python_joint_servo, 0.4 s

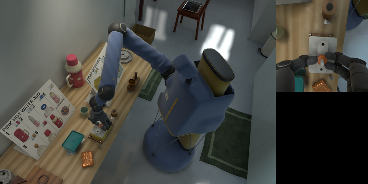R joints 136 9 -116 100 -65 43 38, 685 86 83, -3 0 -100, -77 64 2, 18, tips 0 -23 158, 15 17 160, -15 18 160. Torso joints 376. Camera 718 788 1296, -23 -59 -78, -96 28 6
arm.servo_j([2.368, 0.166, -2.023, 1.745, -1.140, 0.743, 0.672])
arm.gripper.move(0.018)
arm.move_thumb(0.000, -0.023, 0.158)
arm.move_index(0.015, 0.017, 0.160)
arm.move_middle(-0.015, 0.018, 0.160)
torso.move(0.376)

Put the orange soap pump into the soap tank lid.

arm.servo_j([2.362, 0.168, -2.022, 1.750, -1.137, 0.734, 0.676])
arm.gripper.move(0.004)
arm.move_thumb(0.000, -0.018, 0.156)
arm.move_index(0.015, 0.012, 0.158)
arm.move_middle(-0.015, 0.013, 0.158)
